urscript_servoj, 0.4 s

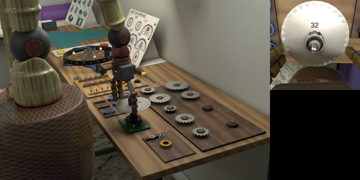R joints -8 0 40 126 1 11 -1, 352 47 892, 3 1 -100, 14 -99 0, 132. Torso joints 264. Camera -1 -1190 1487, 28 88 -38, 94 -32 -6
servoj([-0.1412, 0.0014, 0.7012, 2.2059, 0.0130, 0.1992, -0.0114])
rq_move(0)
set_torso([0.264])

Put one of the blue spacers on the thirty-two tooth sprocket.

servoj([-0.1393, -0.1036, 0.6221, 2.2671, 0.0077, 0.3205, -0.0082])
